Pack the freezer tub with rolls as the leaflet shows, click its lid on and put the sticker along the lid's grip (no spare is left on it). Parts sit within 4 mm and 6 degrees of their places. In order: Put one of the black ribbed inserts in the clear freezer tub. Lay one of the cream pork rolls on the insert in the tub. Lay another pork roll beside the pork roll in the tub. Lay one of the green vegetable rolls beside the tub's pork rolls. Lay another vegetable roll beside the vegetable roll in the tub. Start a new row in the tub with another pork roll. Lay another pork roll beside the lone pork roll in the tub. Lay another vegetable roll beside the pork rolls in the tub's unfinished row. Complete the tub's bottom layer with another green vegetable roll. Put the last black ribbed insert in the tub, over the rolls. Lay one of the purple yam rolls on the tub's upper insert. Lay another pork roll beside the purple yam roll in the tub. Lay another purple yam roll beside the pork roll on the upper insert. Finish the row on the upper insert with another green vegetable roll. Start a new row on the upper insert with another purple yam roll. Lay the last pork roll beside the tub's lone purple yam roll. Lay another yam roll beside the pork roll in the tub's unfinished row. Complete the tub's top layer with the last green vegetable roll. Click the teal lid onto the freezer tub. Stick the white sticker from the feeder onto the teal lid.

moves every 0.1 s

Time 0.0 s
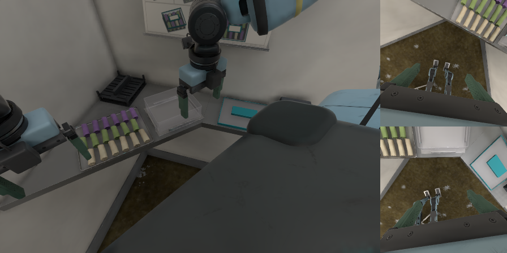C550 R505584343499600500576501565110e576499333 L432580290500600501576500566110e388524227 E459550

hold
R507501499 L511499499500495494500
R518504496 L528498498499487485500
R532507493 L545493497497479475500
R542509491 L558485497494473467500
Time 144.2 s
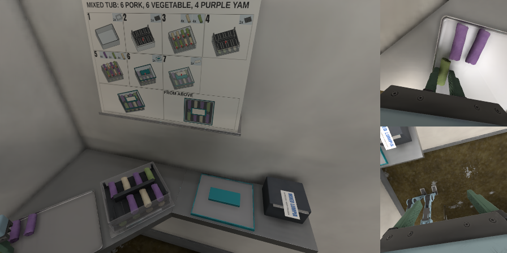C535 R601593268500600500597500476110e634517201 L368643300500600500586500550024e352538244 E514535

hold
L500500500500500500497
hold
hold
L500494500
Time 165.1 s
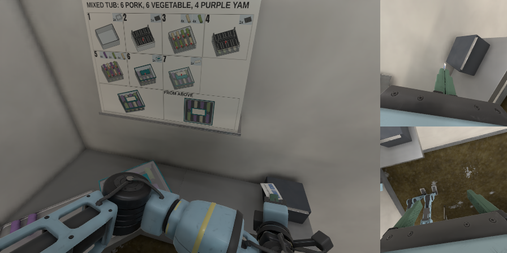C535 R601593267500600500597500476110e634517201 L555611327539532587510592462000e462586306 E514535

L445495520486484489500e458508509
L444495519486484489500e457507506
L444495519485484489500e456506504
L443495518485484489500e456505502
L443496516486483490500e458505499
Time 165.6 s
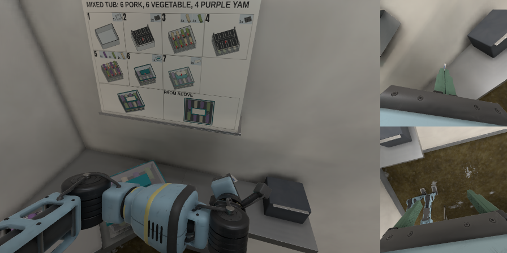C535 R601593267500600500597501476110e634517201 L525608337522549584541574446000e438589309 E514535

L445496513487478490500e469506496
L447495510488473491500e481507495
L447496507489470492500e487508495
L449497505489469492500e485487505
L454497503490471493500e480455519
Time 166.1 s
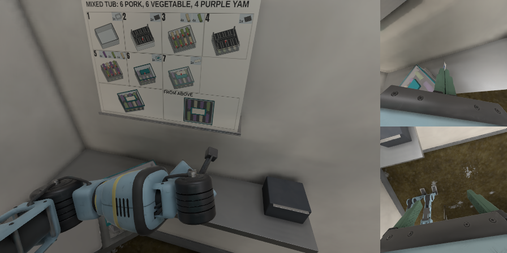C535 R601593267500600500597501476110e634517201 L496606341494566575576552461000e425590308 E514535

L457495503491474494500e478443522
L457497502491474494500e477452514
L454497501490472493500e474463506
L450494501489469492500e470467500
L449496501488468492500e467471496
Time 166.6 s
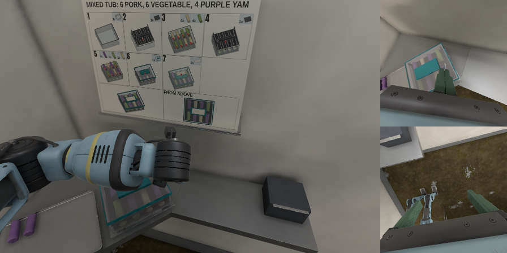C535 R601593267500600500597501476110e634517201 L472604342470579553593536497000e411566314 E514535

L450495501488469492500e466470493
L448495501488470492500e463470489
L452497500489471492500e465473486
L461503500490473493500e474479488
L477509502492479495500e486487493
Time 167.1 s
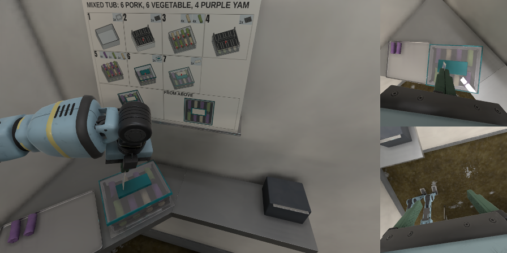C535 R601593267500600501597500476110e634517201 L447602343464592517587526542000e394552308 E514535

L496513505495489497500e501497501
L510512508499497499500
L515514508
L514513508
L511514506
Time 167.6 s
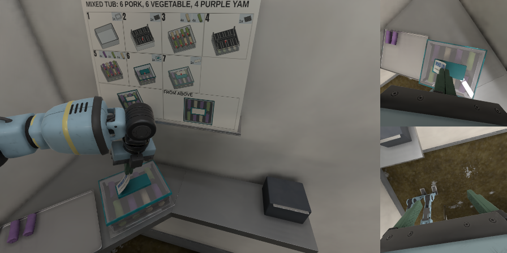C535 R601593267500600500597500476110e634517201 L449609346465593510583526549000e398552311 E514535

L508512504
L505506502
hold
L500500500
hold
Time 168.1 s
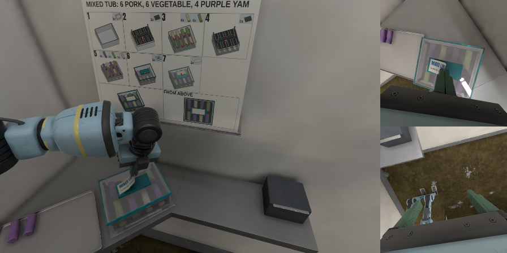C535 R601593267500600500597500476110e634517201 L452612347465593510583526549000e400554312 E514535

L501500501
L504501501
L505502501
L503502501
L501503501
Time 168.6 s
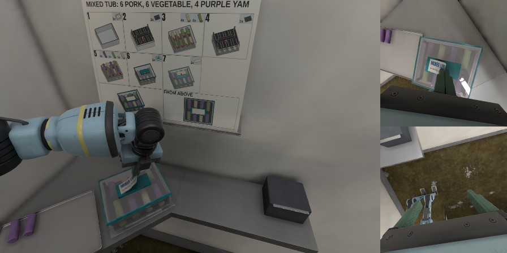C535 R601593267500600500597500476110e634517201 L453613348465593510583526549000e402555312 E514535

L501503500
L501504500
L501505501
L502506501
L502506501
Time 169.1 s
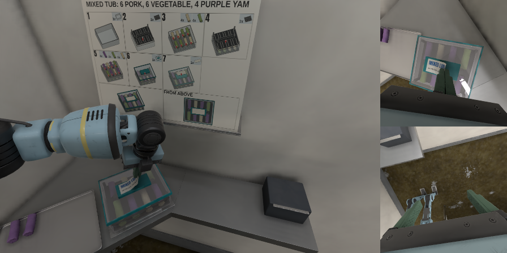C535 R601593267500600500597500476110e634517201 L454615348466593510583526549000e403556312 E514535

L502507501
L501507501
L501507500
L500507500
L500506500
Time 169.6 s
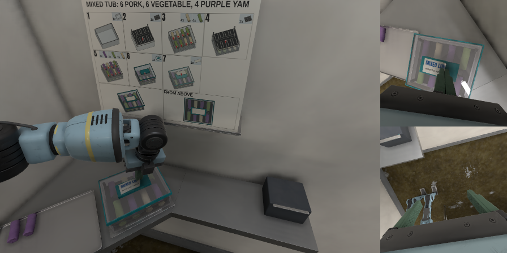C535 R601593267500600500597500476110e634517201 L455619348465593510583526549000e404558313 E514535

hold
hold
L500502500500500500540
L500501500500500500540
L500501500500500500540
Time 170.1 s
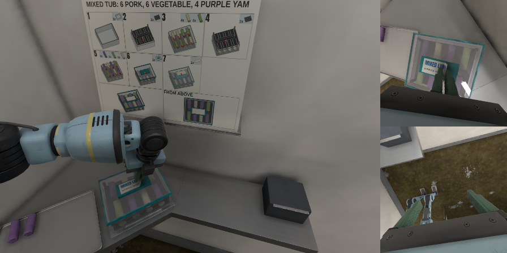C535 R601593267500600500597500476110e634517201 L455620348465593510583526549014e404558313 E514535

L500500500500500500540
L501499500500500499536
hold
hold
hold
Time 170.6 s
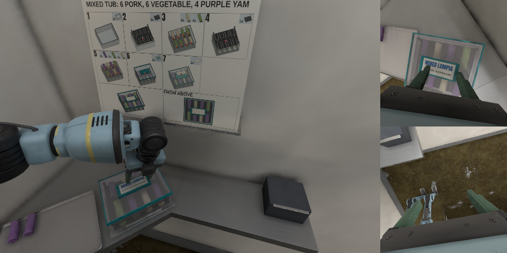C535 R601593267500600500597500476110e634517201 L455620348466593510584525549064e404558313 E514535

L499499500
L499494500
L499488500
L496488499500499496500
L492493498500499490500
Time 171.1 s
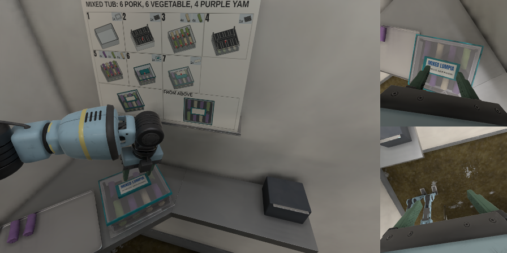C535 R601593267500600500597501476110e634517201 L453616348470595510584522549064e401557312 E514535

L487497497500499485500e467496483
L484498496499499483500
L486498497499499485500
L491500497499499489500
L496499499500500494500
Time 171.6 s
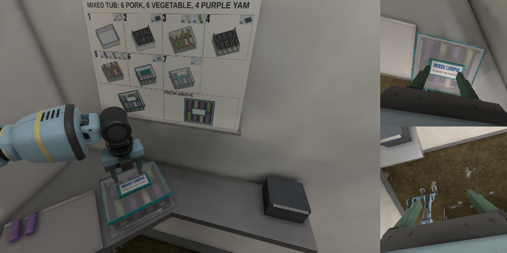C535 R601593268500600500597500476110e634517201 L447615347494599509586501551064e385556303 E514535

L498500500500500498500
hold
hold
L495502497500500500460
L491505494500500500460
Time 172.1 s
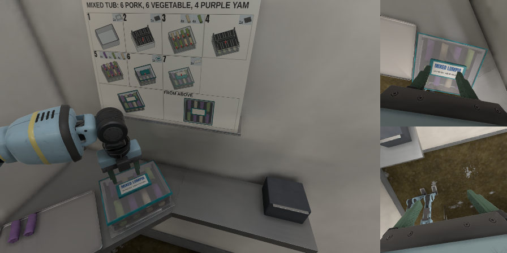C535 R601593268500600500597500476110e634517201 L445616346495599509586500550055e383556301 E514535

L489509494500500500460
L491512495500500500460
L494513496500500500467
L497513498
L498512499
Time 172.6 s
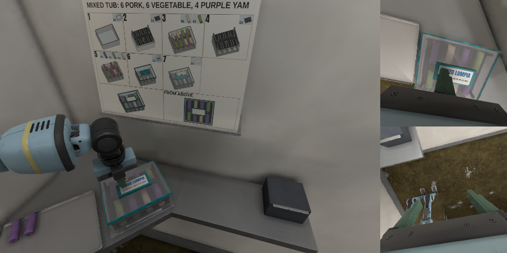C535 R601593268500600500597500476110e634517201 L442622344495599509586500550000e380558298 E514535

L499510500
L500506500
L501504500
hold
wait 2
L504503502
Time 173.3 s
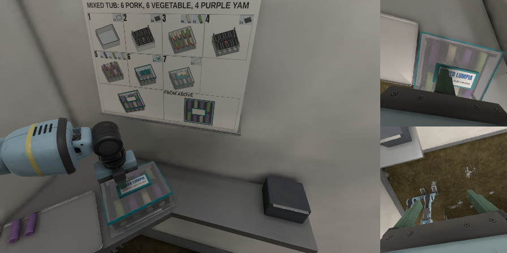C535 R601593268500600500597500476110e634517201 L442624344495599509586500550000e380560298 E514535

L508503504
L513503507
L516503509
L519503511
L519503512
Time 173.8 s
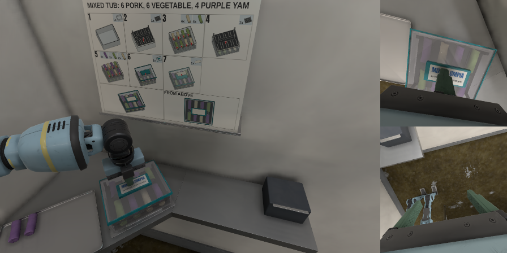C535 R601593268500600500597500476110e634517201 L448624348494599509586501550000e386561303 E514535

L518503510
L516503510e514499510
L513503508
L510503506
L507499505
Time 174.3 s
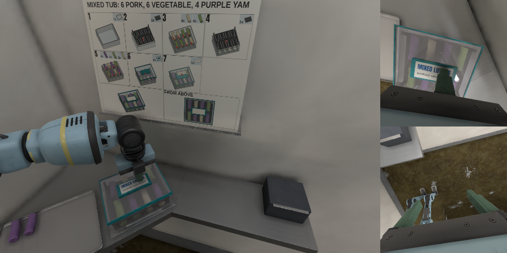C535 R601593267500600500597500476110e634517201 L455624351494599509586501550000e393560307 E514535

L504495503
hold
L500497500
hold
L500499500
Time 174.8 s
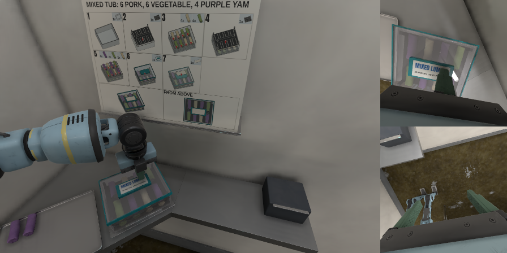C535 R601593267500600500597500476110e634517201 L456622352495599509586500550000e393560307 E514535

hold
hold
hold
L500499500
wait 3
L499490498500500500540
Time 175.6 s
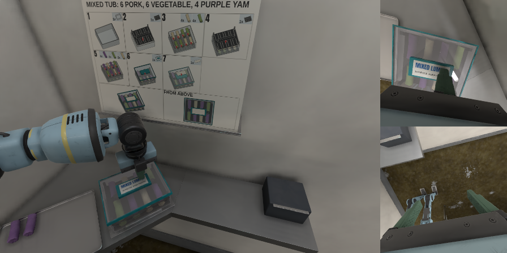C535 R601593267500600500597500476110e634517201 L456622352495599509586500550000e393560307 E514535

L496478495500500500540
L486472485500500500540
L477473473500500500540
L472473467500500500540
L470475464499500500528
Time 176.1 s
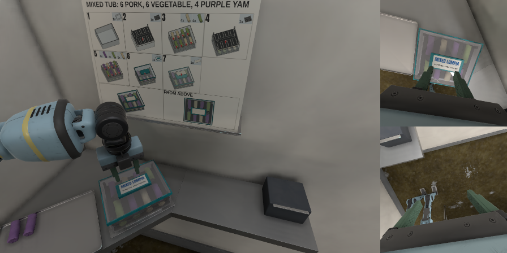C535 R601593267500600500597500476110e634517201 L447609342495599510586499550056e382554300 E514535

L470476465e468487471
L472477467e470487470
L478482473
L485489481
L493494491
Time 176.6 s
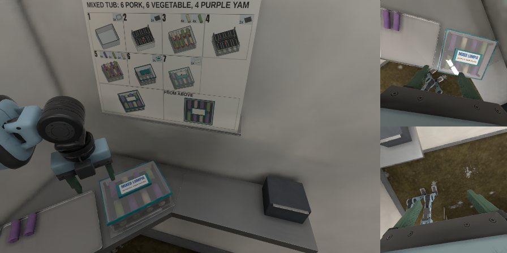C535 R601593267500600500597501476110e634517201 L435598326495599509586499550070e369550287 E514535

hold
hold
L500501500
hold
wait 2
L499501500
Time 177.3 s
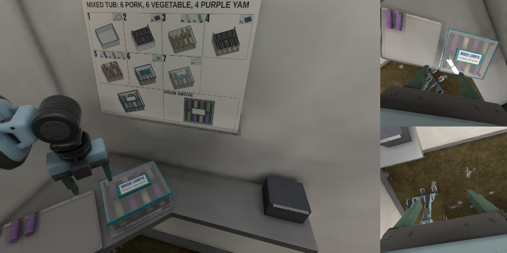C535 R601593267500600500597500476110e634517201 L434598326495599509586500550070e368549286 E514535

hold
hold
hold
hold
hold
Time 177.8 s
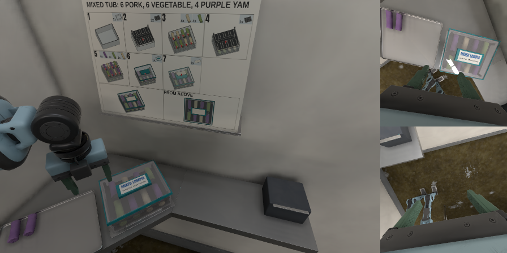C535 R601593267500600500597500476110e634517201 L434598326495600509586500550070e368549286 E514535

hold
hold
hold
hold
hold
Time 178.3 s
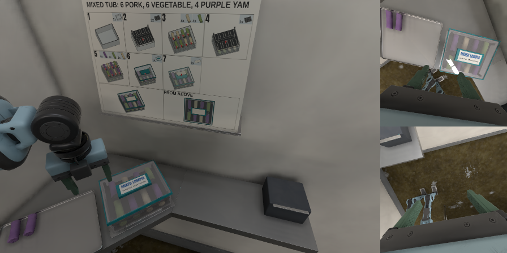C535 R601593267500600500597500476110e634517201 L434598326495600509586500550070e368549286 E514535

done
